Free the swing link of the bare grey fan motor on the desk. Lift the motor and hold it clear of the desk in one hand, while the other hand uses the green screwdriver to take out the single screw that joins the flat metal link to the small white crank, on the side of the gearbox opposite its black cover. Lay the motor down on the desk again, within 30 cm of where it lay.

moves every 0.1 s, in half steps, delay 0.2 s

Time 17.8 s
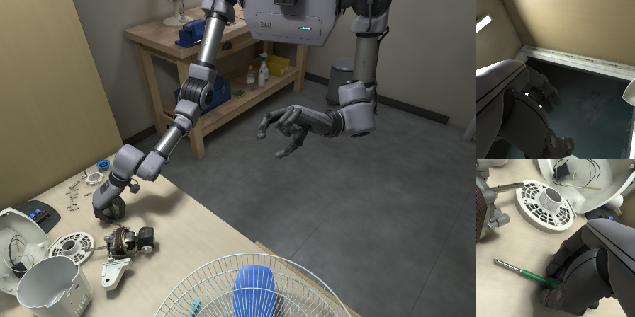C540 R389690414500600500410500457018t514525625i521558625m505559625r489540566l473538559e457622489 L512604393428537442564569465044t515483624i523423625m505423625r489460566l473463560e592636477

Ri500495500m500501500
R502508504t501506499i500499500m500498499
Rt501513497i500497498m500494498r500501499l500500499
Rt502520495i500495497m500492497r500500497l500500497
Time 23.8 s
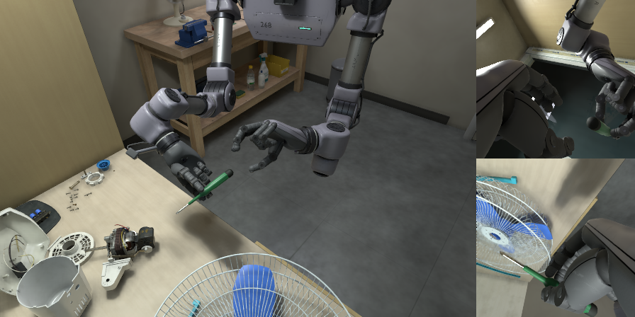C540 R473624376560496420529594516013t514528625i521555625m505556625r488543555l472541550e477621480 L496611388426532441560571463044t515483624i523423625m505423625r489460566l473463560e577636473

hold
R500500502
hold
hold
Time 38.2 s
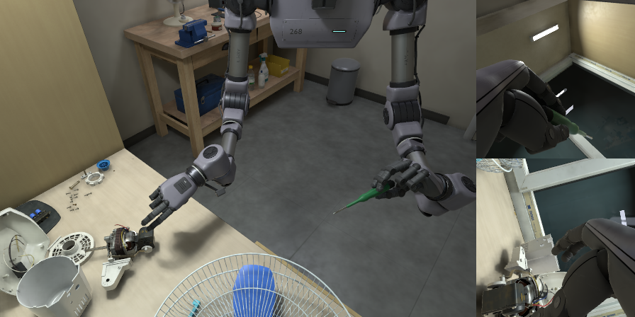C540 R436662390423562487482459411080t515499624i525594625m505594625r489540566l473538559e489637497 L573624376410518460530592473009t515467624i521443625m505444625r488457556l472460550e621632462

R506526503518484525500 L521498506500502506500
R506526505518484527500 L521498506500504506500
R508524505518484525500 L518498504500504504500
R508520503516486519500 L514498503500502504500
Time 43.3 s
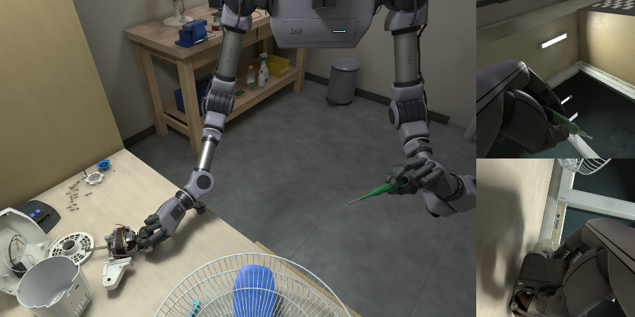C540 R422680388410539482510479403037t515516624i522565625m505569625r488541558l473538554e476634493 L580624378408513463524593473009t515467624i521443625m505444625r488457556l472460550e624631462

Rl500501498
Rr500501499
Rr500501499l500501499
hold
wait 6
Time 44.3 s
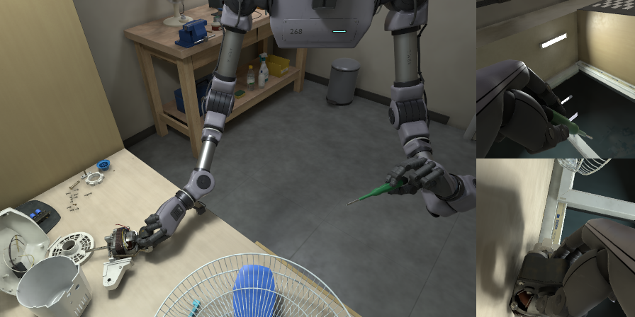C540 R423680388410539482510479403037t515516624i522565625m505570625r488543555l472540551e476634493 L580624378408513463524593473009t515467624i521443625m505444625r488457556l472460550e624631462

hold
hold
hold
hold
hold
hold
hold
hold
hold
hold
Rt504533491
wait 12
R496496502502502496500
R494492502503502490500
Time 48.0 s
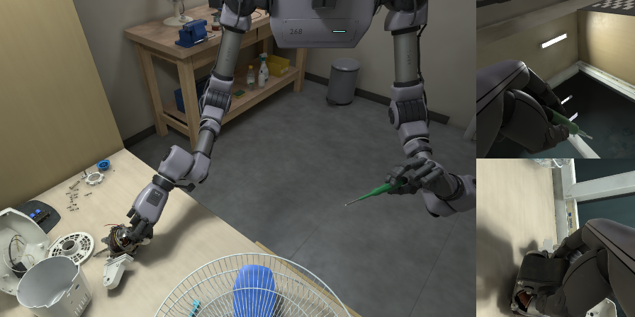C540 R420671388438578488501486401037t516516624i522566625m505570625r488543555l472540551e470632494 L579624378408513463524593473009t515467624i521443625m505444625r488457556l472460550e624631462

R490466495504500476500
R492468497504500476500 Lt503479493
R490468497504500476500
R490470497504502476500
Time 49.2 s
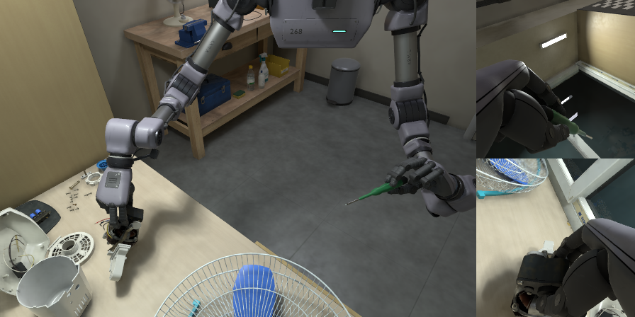C540 R415655387491600498497498400037t516516624i522566625m505570625r488543555l472540551e443616488 L580624378408513463524593473009t515467624i521443625m505444625r488457556l472460550e624631462

R492466497503500484500
R496454498
R500464498
R498482498
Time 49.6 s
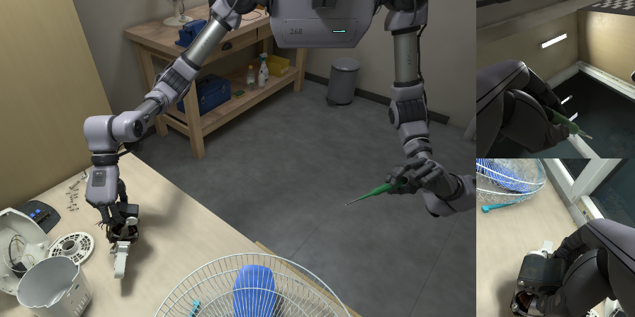C540 R414650386505600501497502400036t515516624i522566625m505570626r488543555l472540551e438611486 L579624378408513463524593473009t515467624i521443625m505444625r488457556l472460550e624631462

hold
hold
hold
R500480506498490498500
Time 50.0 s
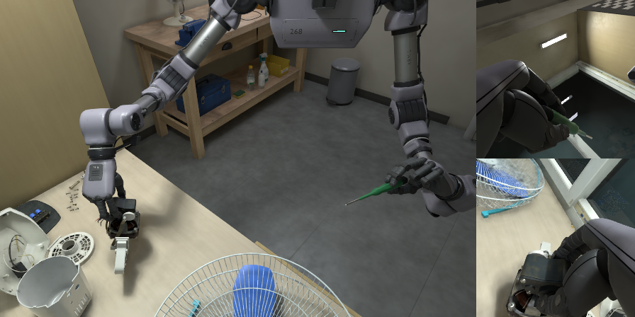C540 R414648386505600501497501400036t515517624i522566625m505570626r488543555l472540551e438610486 L580624378408513463524593473009t515467624i521443625m505444625r488457556l472460550e624631462

R503468516496480498500
R502470522494476500500
R502482522494476499500
R504486522496476498500
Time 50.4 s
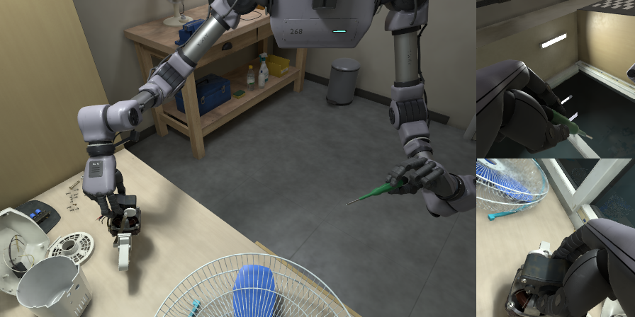C540 R414644389505600500506499400036t515517624i522566625m505570626r488543555l472540551e433606491 L579624378408513463524593473009t515467624i521443625m505444625r488457556l472460550e624631462

R504488520496476498500
R504490520494474499500m500483493
R502492520494476499500
R502492522496476498500
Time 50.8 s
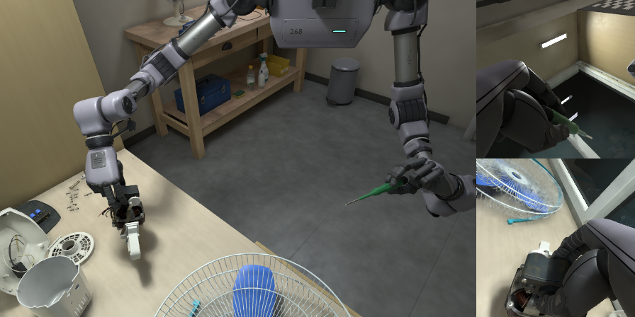C540 R416643394506600497525496403036t515517624i522566625m505570626r488543555l472540551e427599496 L580624378408513463524593473009t515467624i521443625m505444625r488457556l472460550e624631462

R504492522496476498500
R504492522496476498500
R504492522496474498500t503532491
R504492520496476498500
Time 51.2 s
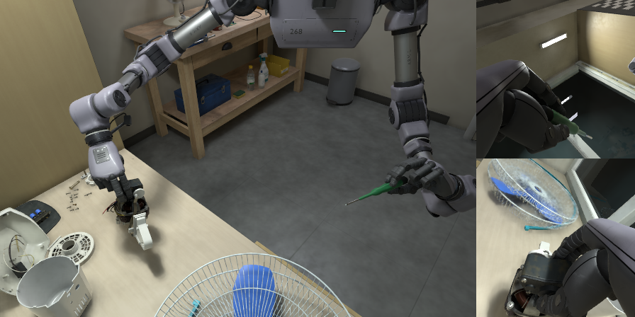C540 R417642399508600495543492410036t515517624i522566625m505569626r488543555l472540551e423593500 L580624378408513463524593473009t515467624i521443625m505444625r488457556l472460550e624631462

R504490520494476497500
R502492520494476499500
R502492522496474498500
R504492522496476498500
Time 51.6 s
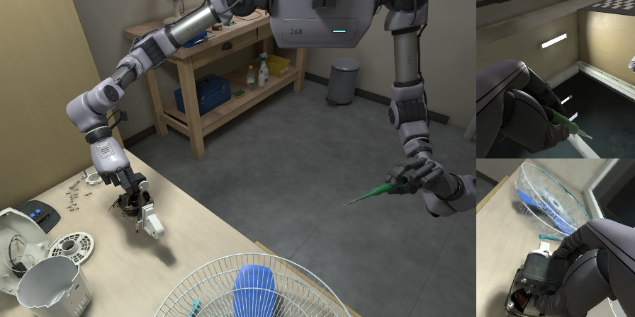C540 R418642403510599493559488420036t515517624i522566625m505569626r488543555l472540551e420588502 L580624378408513463524593473009t515467624i521443625m505444625r488457556l472460550e624631462

R504492520496476498500
R504492522496476498500
R504490520494476497500
R504492522496474498500
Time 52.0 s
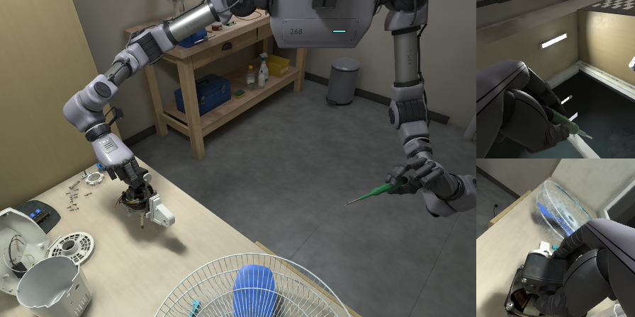C540 R419642408512599492573485433036t515516624i522566625m505569626r488543555l472540551e419586502 L580624378408513463524593473009t515467624i521443625m505444625r488457556l472460550e624631462

R504492522496474498500t504532491
R504492520496474498500
R502492520496476498500
R501494516496482498500t502532491
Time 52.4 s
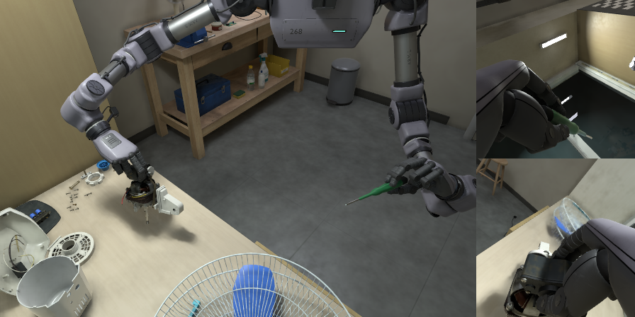C540 R421641413515598491584482449036t516516624i522566625m505569626r488543555l472540551e419585501 L580624378408513463524593473009t515467624i521443625m505444625r488457556l472460550e624631462

R501494512496486498500
R500494506 Lt501480493
hold
hold
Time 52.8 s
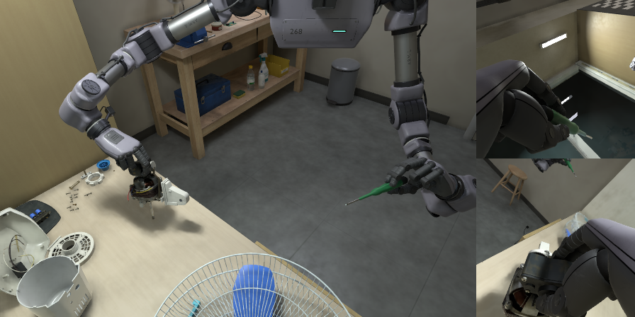C540 R422641417517598490590481461036t516516624i522566625m505569626r488543555l472540551e419585501 L580624378408513463524593473009t515467624i521443625m505444625r488457556l472460550e624631462

hold
hold
hold
hold
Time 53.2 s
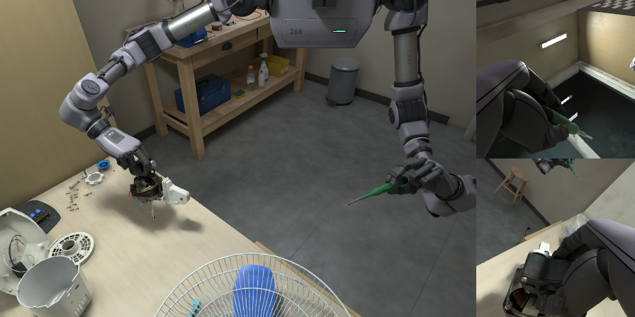C540 R422641417517598490590481461036t516516624i522566625m505569626r488543555l472540551e419585501 L580624378408513463524593473009t515467624i521443625m505444625r488457556l472460550e624631462

R500494496
R501494494 B500499498
R505494492500498500500 B500499496
R505492490 B500499495
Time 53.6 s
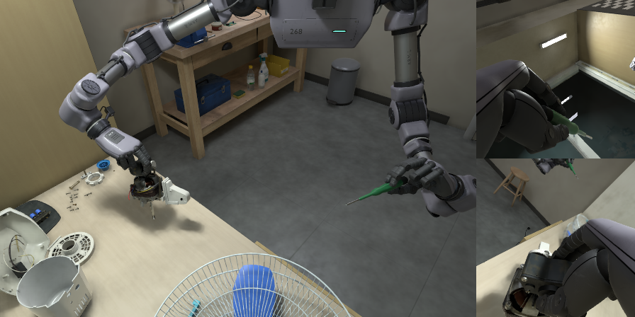C540 R422641417517598490590481461036t516516624i522566625m505569626r488543555l472540551e419585501 L579624378408513463524593473009t515467624i521443625m505444625r488457556l472460550e624631462

R507492487500496498500 B500499494
R511494485500496498500 B499499493
R512494481500496500500 B499498491
R516494479500496500500 B500498489
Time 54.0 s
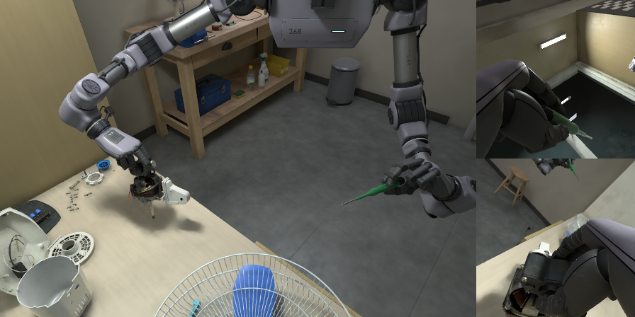C540 R422641417517598491590480461036t516516624i522566625m505569626r488543555l472540551e420589501 L577624377407513465523593472009t515467624i521443625m505444625r488457556l472460550e623631461

R516494475498496500500 B500498488
R520494472498496500500t501532491 Lt503480493 B500498488
R524494472500494498500 B499497487
R524494470500494498500 B499497485
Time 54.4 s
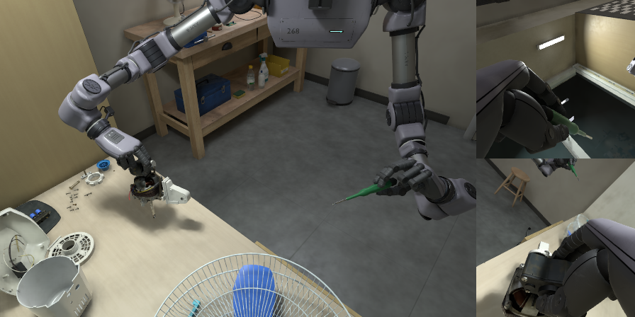C540 R422641416517598491590481461036t516516624i522566625m505569626r488543555l472540551e423595501 L572624377406513468522593472009t515467624i521443625m505444625r488457556l472460550e620631459

R525494466500494500500t503532491 B499496483
R527494464500492500500 B500496482
R529492461498492500500 B500496482
R531492459498492500500 B499497481
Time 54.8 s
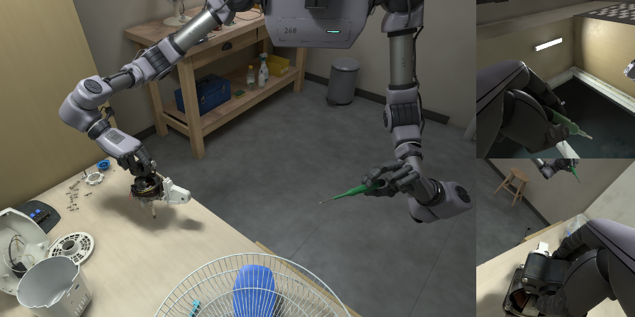C540 R422641417517598491590481461036t515516624i522566625m505569626r488543555l472540551e426602498 L564624377405513473521593471009t515467624i521443625m505444625r488457556l472460550e616631456

R533494459500492500500 B499497480
R535494459500492498500 B499496478
R535494457500492498500 B499495478
R532492455500490500500 B499495478
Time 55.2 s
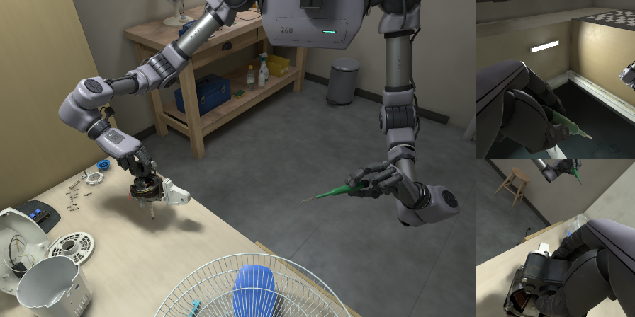C540 R422641416517598491590481461036t515516624i522566625m505569626r488543555l472540551e431607496 L555624377403513478519593470009t515467624i521443625m505444625r488457556l472460550e612631453

R534494455498490500500 B499496478
R540494453498490500500 B499496477
R540494453500490500500 B500495476
R538492451500490500500 B500495476
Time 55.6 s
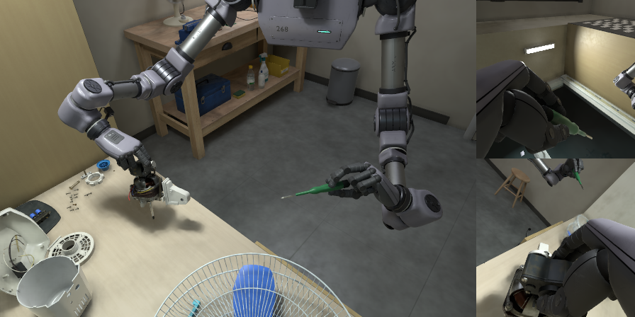C540 R422641416517598491590480462036t515516624i522566625m505569626r488543555l472540551e435610492 L544624378402513485517593468009t515467624i521443625m505444625r488457556l472460550e606631450

R536492451500492500500 B499495476
R538494453500492500500 B499495476
R542494452498490498500 B499495475
R538492451498490498500m500483493 B499496476
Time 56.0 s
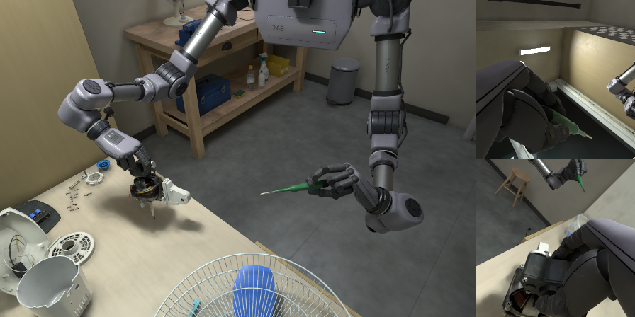C540 R422641416517598491590481461036t515516624i522566625m505569626r488543555l472540551e439610489 L532624380401513493514593467009t515467624i521443625m505444625r488457556l472460550e599631447

R538492451500490500500 B499496476
R540494451500490500500 B499495476
R540494453500490500500 B499495476
R535492457498490500500 B499495477
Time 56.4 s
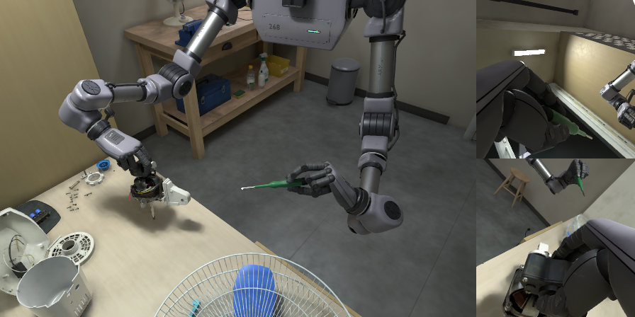C540 R422641416517598491590480461036t515516624i522566625m505569626r488543555l472540551e442608486 L521624383401513500512593466009t515467624i521443625m505444625r488457556l472460550e593631444

R536492455498490500500 B499496477
R534494455500492500500 B499496478
R535494457500492500500 B499496479
R535494457498492500500 B500496479
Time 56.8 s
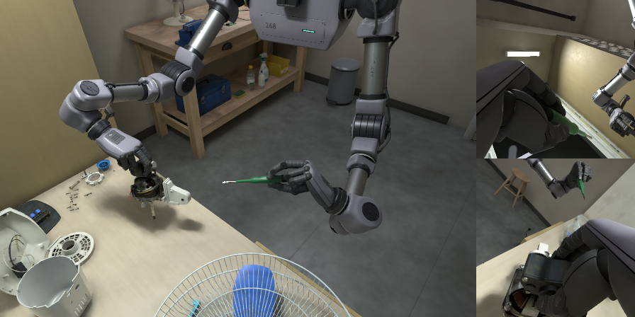C540 R422641416517598491590481462036t515516624i522566625m505569626r488543555l472540551e445605484 L510624386401512507509593465009t515467624i521443625m505444625r488457556l472460550e587631442

R529492461498492500500 B500496480
R531492461500492498500 B499496481
R529492463500492498500t503532491 B499496482
R527494466500494500500 B499497483
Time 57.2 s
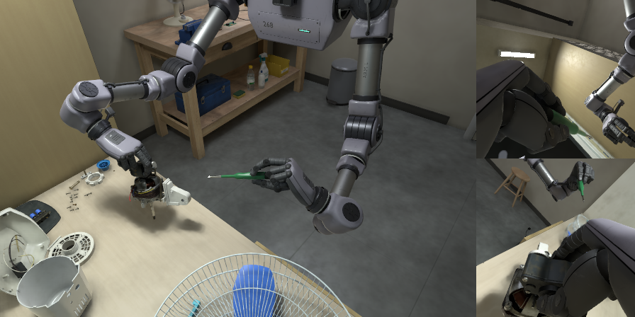C540 R422641416517598491590481462036t515516624i522566625m505569626r488543555l472540551e446601484 L501624389402513513507593465009t515467624i521443625m505444625r488457556l472460550e581631441

R525494466500494500500 B499497484
R522492470498494500500 B500497485
R520494474498494500500 B500497486
R518494474500496500500 B500498487
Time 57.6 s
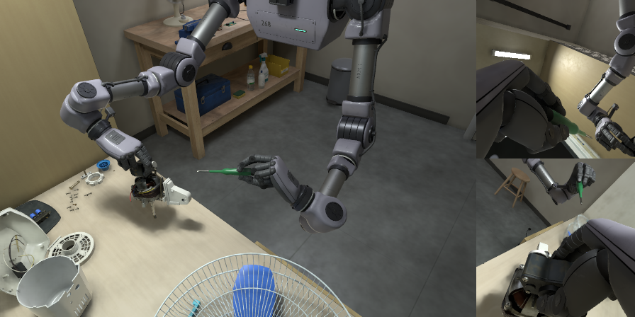C540 R423641416517598491590481462036t515516624i522566625m505569626r488543555l472540551e446596483 L494624393403513518505593465009t515467624i521443625m505444625r488457556l472460550e576631440

R516492477500496498500i499485495 B499498489
R516492479 B499498490
R511494483500496500500t503532491 B500498492
R509496485 B500499493
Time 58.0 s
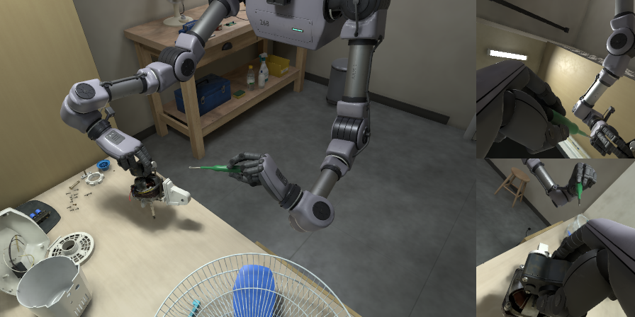C540 R422641416518598491590480461036t515516624i522566625m505569626r488543555l472540551e446592483 L489624396403513522504593464009t515467624i521443625m505444625r488457556l472460550e573631440

R507492485498498500500 B500499494
R505492492 B500499496
R501494494 B500499498
R500494496
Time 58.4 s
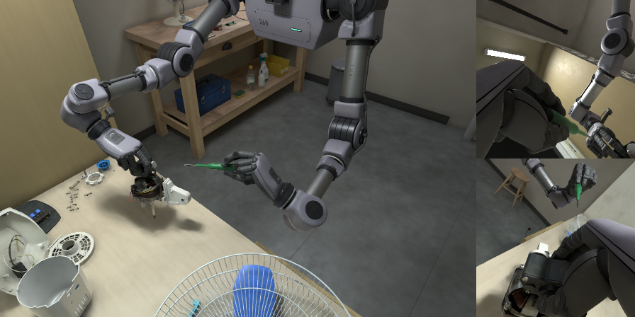C540 R422641416517598491590481461036t516516624i522566625m505569626r488543555l472540551e446590483 L486624397404513524503593464009t515467624i521443625m505444625r488457556l472460550e571631439

Rm500483492
hold
hold
R498500500500500500500
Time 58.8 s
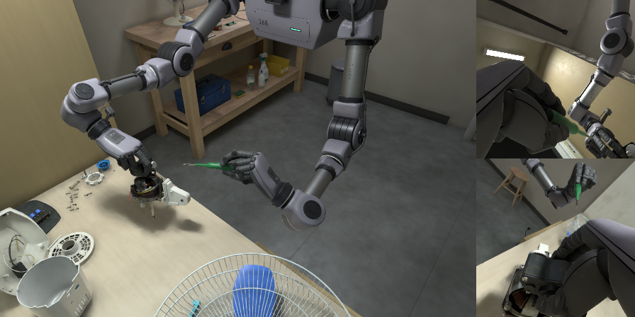C540 R422641416517598490590481461036t516516624i522566625m505569625r488543555l472540551e446589483 L485624397404513524503593464009t515467624i521443625m505444625r488457556l472460550e571631439

hold
R498494496 L496500500496500500500
R498488494 L492502501490502503500
R498484494 L486502501482502505500
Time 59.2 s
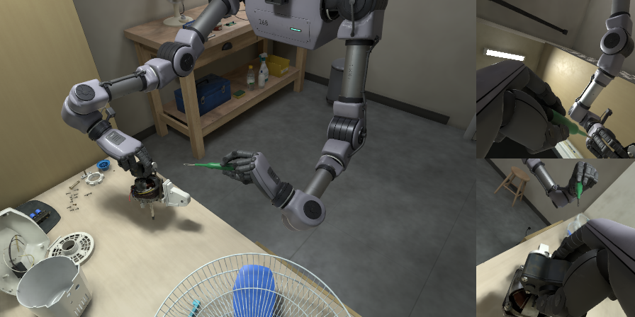C540 R422642416517598491590481461036t516516624i522566625m505569625r488543555l472540551e446589483 L485624397404513524503593464009t515467624i521443625m505444625r488457556l472460550e571631439

R495480492 L480502502475502508500
R495480490 L476506504471504508500
R495480490 L476506504469504511500
R495480492 L478504504469504511500
